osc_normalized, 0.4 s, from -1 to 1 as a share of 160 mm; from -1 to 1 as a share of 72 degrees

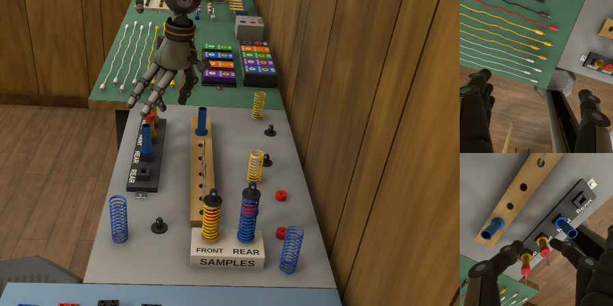R 482 -76 956, -7 -2 -100, -84 -54 8, 39, tips 0 -29 145, 23 100 131, 0 28 147, -23 100 131. L 445 276 1080, 0 0 -100, 0 -100 0, 126, tips 0 76 145, 23 -74 147, 0 -74 147, -23 -74 147. Base. Camera 312 -1001 1451, 27 79 -55, 96 -27 8

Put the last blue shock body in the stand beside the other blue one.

[0.397, 0.216, -0.039, 0.002, -0.013, 0.051, 0.36, 0.000, 0.000, 0.000, 0.000, 0.007, -0.004, 0.000, 0.000, 0.000, 0.000, 0.000, 0.000, 0.002, 0.004, -0.002, 0.000, 0.000, 0.000, -1.00, 0.000, 0.000, 0.000, 0.000, 0.000, 0.000, 0.000, 0.000, 0.000, 0.000, 0.000, 0.000, 0.000, 0.000, 0.000]
